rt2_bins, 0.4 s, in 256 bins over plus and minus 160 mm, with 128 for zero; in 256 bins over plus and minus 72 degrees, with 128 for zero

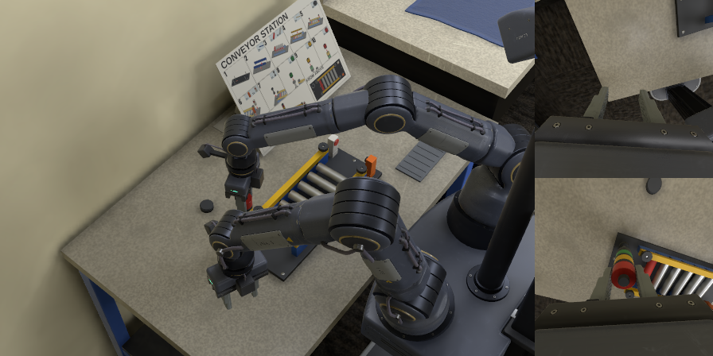R 508 172 185, 0 0 -100, 40 -91 0, 35. L 335 378 215, 0 0 -100, -36 -93 0, 48. Base. Camera -191 850 1447, 43 -47 -77, -76 -65 -3

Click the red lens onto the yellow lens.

0 129 128 137 128 128 128 254 128 128 128 128 128 128 144 128 128 128
